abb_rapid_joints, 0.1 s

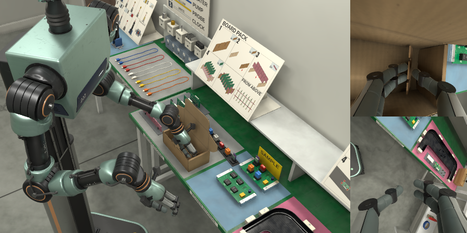R joints -10 6 131 13 -92 9, 440 -216 291, 47 15 -87, 89 -8 46, 20, tips 0 -19 145, 12 18 146, -12 18 146. L joints -16 5 89 9 -46 140, 411 257 35, 46 -5 -89, 69 -61 39, 7, tips 0 15 145, 12 -10 146, -12 -10 147. Torso joints 909. Base. Camera 656 -916 1341, -20 72 -67, 96 26 0
T_ROB_R: MoveAbsJ [-9.9,5.6,131.1,12.9,-92.3,8.6], vmax, fine, tool0;
T_ROB_R: g_MoveTo 19.7;
T_ROB_R: Set_thumb [0.0,-19.2,145.2];
T_ROB_R: Set_index [11.5,17.6,146.4];
T_ROB_R: Set_middle [-11.5,17.6,146.4];
T_ROB_L: MoveAbsJ [-16.2,5.0,89.3,9.1,-45.9,139.6], vmax, fine, tool0;
T_ROB_L: g_MoveTo 7.5;
T_ROB_L: Set_thumb [0.0,14.9,145.2];
T_ROB_L: Set_index [11.5,-9.6,146.3];
T_ROB_L: Set_middle [-11.5,-9.7,146.6];
Set_torso [909.1];
Set_base [0.0,0.0,0.0];

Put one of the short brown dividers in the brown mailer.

T_ROB_R: g_MoveTo 20.4;
T_ROB_R: Set_thumb [0.0,-19.5,145.1];
T_ROB_R: Set_index [11.5,18.1,146.4];
T_ROB_R: Set_middle [-11.5,18.1,146.4];
T_ROB_L: MoveAbsJ [-16.3,5.0,89.3,9.2,-45.6,139.3], vmax, fine, tool0;
T_ROB_L: g_MoveTo 10.1;
T_ROB_L: Set_thumb [0.0,16.8,145.2];
T_ROB_L: Set_index [11.5,-9.8,146.3];
T_ROB_L: Set_middle [-11.5,-10.2,146.6];
Set_base [-0.1,-0.2,0.0];
